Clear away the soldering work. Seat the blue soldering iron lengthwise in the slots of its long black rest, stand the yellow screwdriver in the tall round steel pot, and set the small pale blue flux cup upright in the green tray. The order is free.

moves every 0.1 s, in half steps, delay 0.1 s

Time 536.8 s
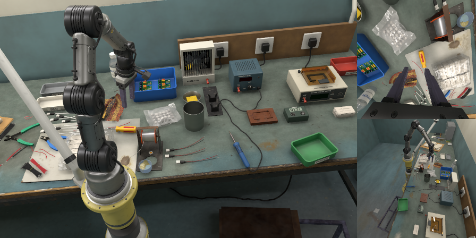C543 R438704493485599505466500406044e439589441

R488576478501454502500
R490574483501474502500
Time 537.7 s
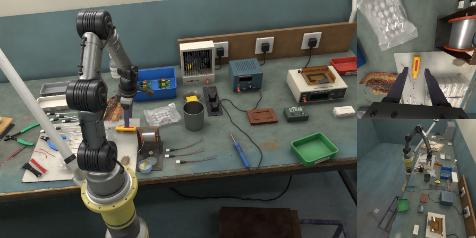C543 R435721489483599502489500401044e440597451

R495538503
R496546501500502500500
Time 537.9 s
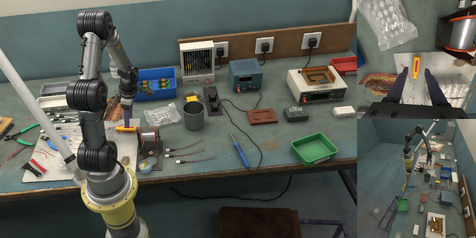C543 R435724490483599502489500401044e440599454

R496544501
R496536501
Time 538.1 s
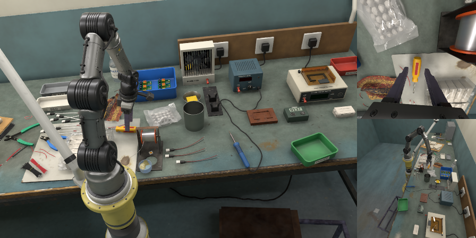C543 R435729490483599502488500401044e441603457

R498526501
R498516499
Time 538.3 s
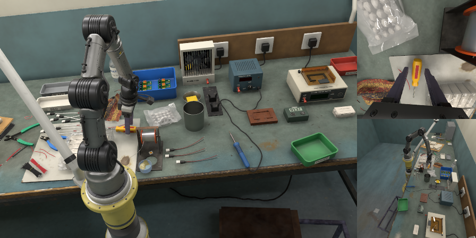C543 R434732490483599502488500401044e441605459

R500508500
R500504500
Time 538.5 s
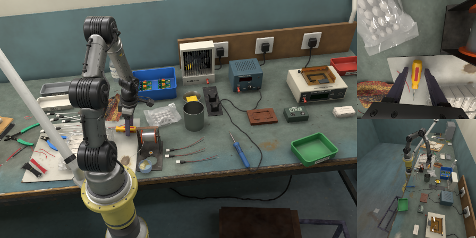C543 R434734490483599502488500401044e441605459

hold
hold
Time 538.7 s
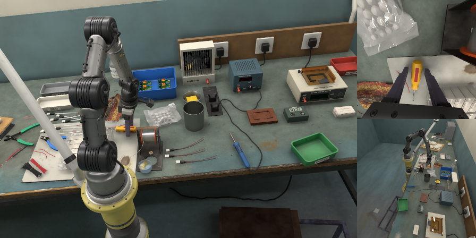C543 R434734490483599502488500401044e441606460

R500500500500500500460
R500500500500500500460
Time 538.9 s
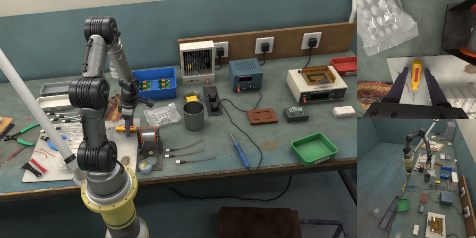C543 R434734490483599502488500401043e441606460

R500500500500500500460
R500500500500500500471
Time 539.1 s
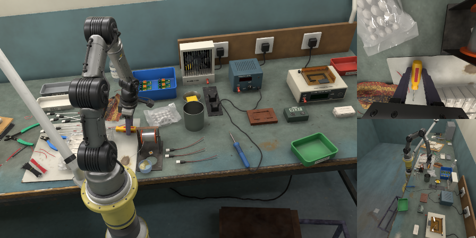C543 R434734490483599502488500401024e441606460

hold
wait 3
R500468500
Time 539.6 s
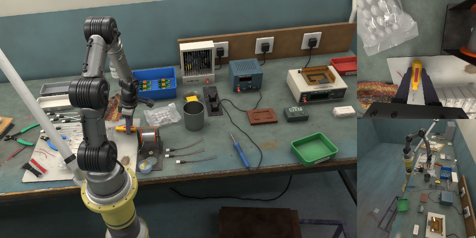C543 R434734490483599502488500401024e441606460

R501434502
R514412510498502491500
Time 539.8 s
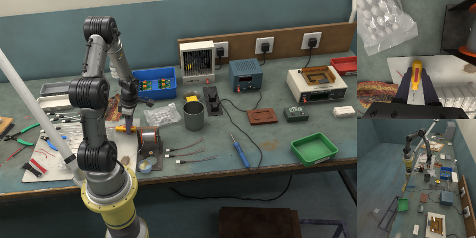C543 R434729490483599502488500401024e440601455

R530408517495504480500
R554422528493506465500
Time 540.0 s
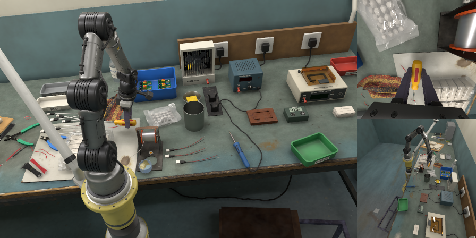C543 R436720491487599502487500401024e438595449

R574442540491510452500
R587452544489512445500
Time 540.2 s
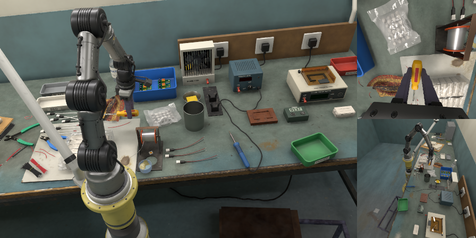C543 R443712495502600499485499401024e436593449

R595450540490512441500
R599448531488512440500
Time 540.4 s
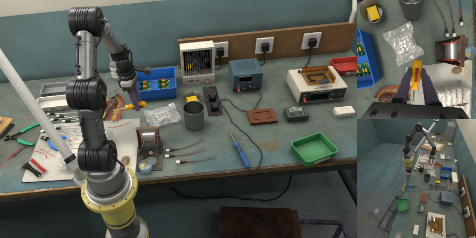C543 R452706499523597494480499402024e435595452

R600446522485512442500
R601446512485512442500
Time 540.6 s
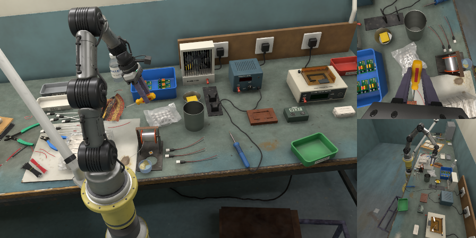C543 R463700502543590489475499403024e434597456

R601444502484510441500
R599444489481510443500
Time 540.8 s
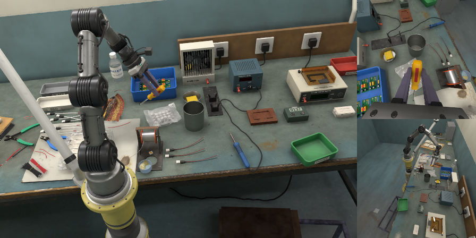C543 R474694503561578482471500404024e435600460

R597444480480512445500
R596444469481512449500
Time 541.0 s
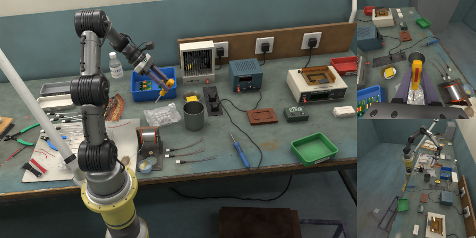C543 R485688502574562474467500406024e436603463

R593446464482510455500
R581462465486506469500
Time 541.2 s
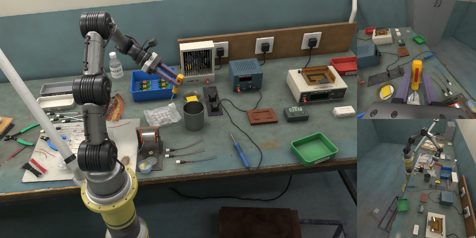C543 R496682499583545467463500407024e439606465

R563484470494502486500
R537500481497500495500
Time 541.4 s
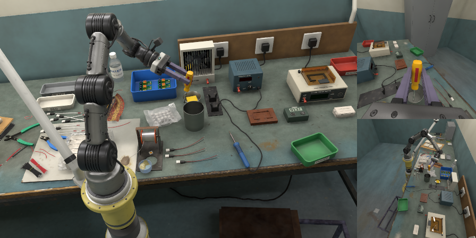C543 R504678495586535464461500408024e443606465

R512506493
R502506499
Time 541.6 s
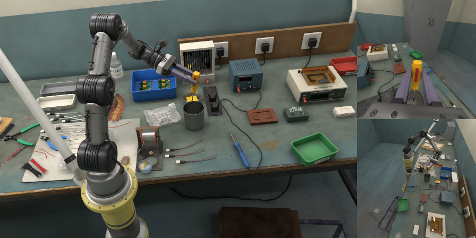C543 R507679493587534463461500408024e444606465

hold
hold
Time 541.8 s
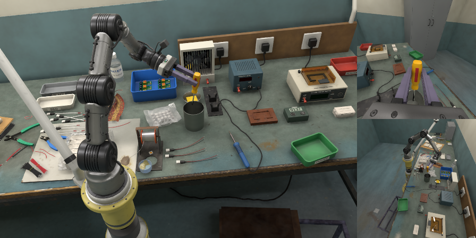C543 R507679493587534463461500408024e444606465

hold
R501526498
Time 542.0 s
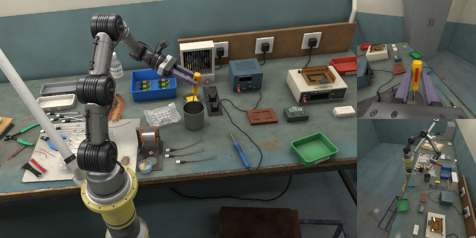C543 R507679493587534463461500408024e444606465

R504554499
R507574498
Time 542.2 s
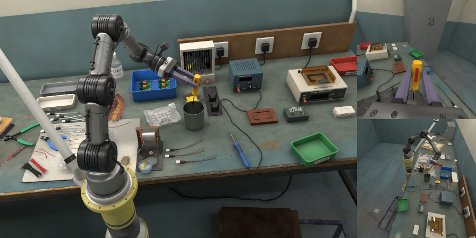C543 R508685493587534463461500408024e444610468

R507580498
R507574496
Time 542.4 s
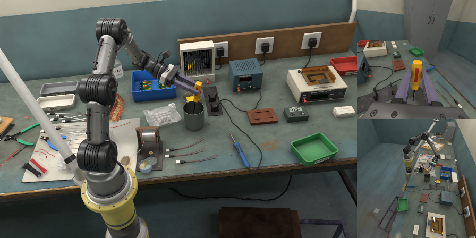C543 R508694493587534463461500408024e446615472

R505564497
R502546499
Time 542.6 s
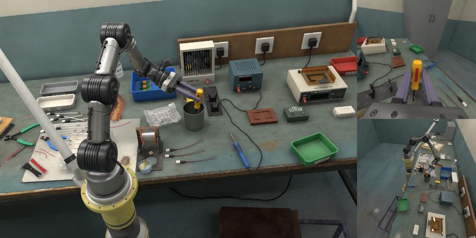C543 R509701493587534463461500408024e447620475

R502532499
R502518499
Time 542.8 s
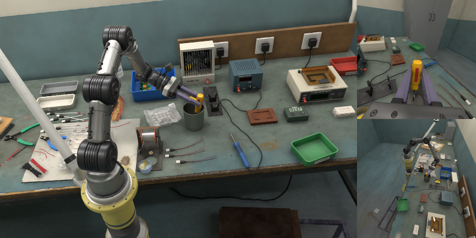C543 R509704492587534463461500408024e447622476

R502510499500500500518
R500504500
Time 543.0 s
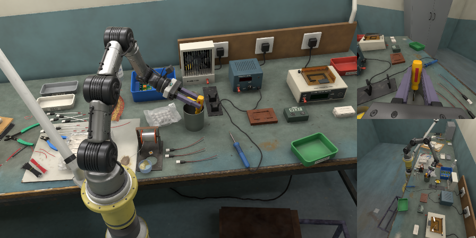C543 R510706492587534463461500408027e447623477

hold
hold
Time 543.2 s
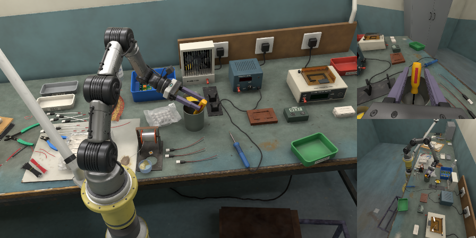C543 R509706492587534463461500408042e447623477

hold
hold
R476482510
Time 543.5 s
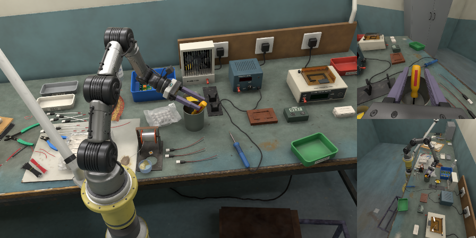C543 R509706492587534463461500408042e447623477

R451464517
R435456509503500505500
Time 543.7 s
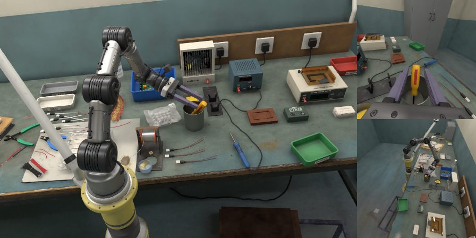C543 R504702494587534464461500408042e444621476

R429460486504500509522
R428476454506500514500
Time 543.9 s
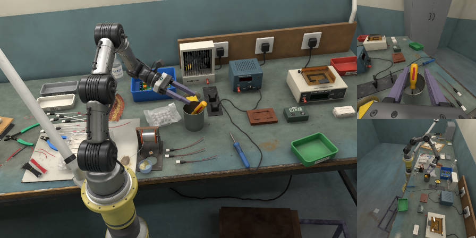C543 R497697493586537464461500408047e439615473

R429496430509498519500
R427504419510498524500
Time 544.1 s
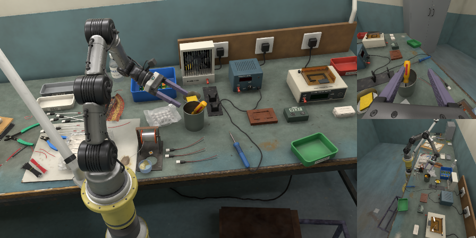C543 R489697486583544467462501407064e435608466

R426506416509500526500e473438436
R426506418509500526500
